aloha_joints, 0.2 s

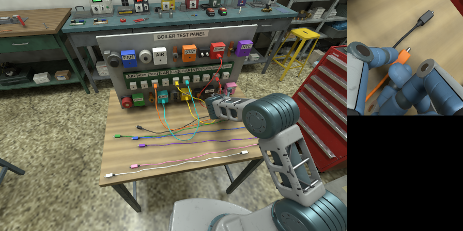R joints 63 -99 47 90 43 23 162, 645 -45 27, 52 -40 -75, -79 -55 -25, 0, tips 0 -26 158, -23 0 98, 0 -15 134, 0 0 150. Torso joints 588. Base. Head 9 50. Camera 17 175 697, 64 10 -76, 15 -99 0
[1.103, -1.729, 0.814, 1.568, 0.749, 0.394, 2.819, 0.00, 0.000, -0.026, 0.158, -0.023, 0.000, 0.098, 0.000, -0.015, 0.134, 0.000, 0.000, 0.150, 0.588, 0.000, 0.000, 0.000, 0.155, 0.864]

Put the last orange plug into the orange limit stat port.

[1.243, -1.822, 0.615, 1.728, 0.658, 0.338, 2.691, 0.00, 0.000, 0.005, 0.141, -0.023, 0.000, 0.098, 0.000, -0.010, 0.140, 0.015, 0.000, 0.137, 0.588, 0.000, 0.000, 0.000, 0.154, 0.864]
